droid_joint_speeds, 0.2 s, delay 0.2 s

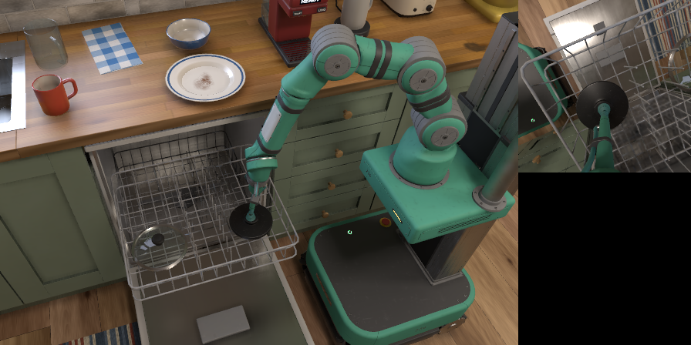R joints 18 32 38 92 -20 16 98, 516 -170 556, 6 -9 -99, 97 -24 8, 0. Torso joints 459. Camera 821 703 1798, -24 -63 -74, -95 32 3

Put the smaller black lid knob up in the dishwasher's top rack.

[0.01, 0.02, -0.01, 0.00, 0.04, -0.01, -0.05, 0.00, -0.001]
